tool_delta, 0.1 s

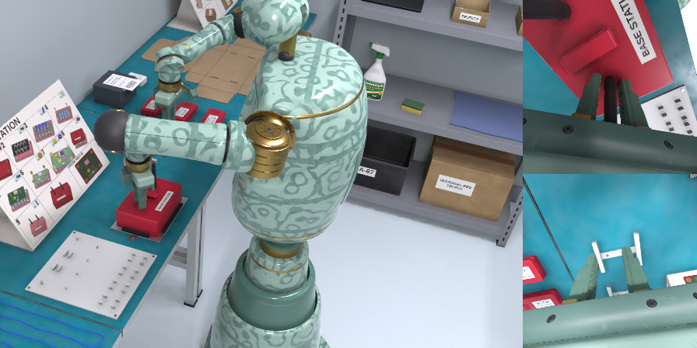R -182 1096 1647, 0 100 1, -30 1 -95, 30. L -224 1151 1324, 1 100 0, 48 0 -87, 24. Base. Camera 1226, 6 61 79, 100 -10 0

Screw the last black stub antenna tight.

R500500500 L501500499500500497484 B500500500
